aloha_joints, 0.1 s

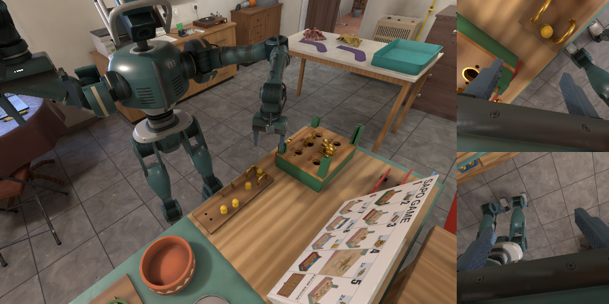R joints 162 57 -122 99 -49 115 -139, 328 -318 444, 0 0 -100, 0 -100 0, 110. L joints 104 47 -105 97 99 -85 -6, 483 236 155, 0 1 -100, -81 -59 0, 80. Torso joints 427. Base. Camera 954 -198 712, -64 36 -68, 54 84 -7
[1.811, 0.826, -1.831, 1.691, 1.723, -1.478, -0.108, 0.72, 2.828, 0.994, -2.129, 1.728, -0.856, 2.010, -2.433, 1.00, 0.427, 0.000, 0.000, 0.000]

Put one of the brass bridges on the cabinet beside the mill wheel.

[1.779, 0.778, -1.817, 1.714, 1.708, -1.455, -0.197, 0.72, 2.828, 0.994, -2.129, 1.728, -0.856, 2.009, -2.433, 1.00, 0.427, 0.000, 0.000, 0.000]
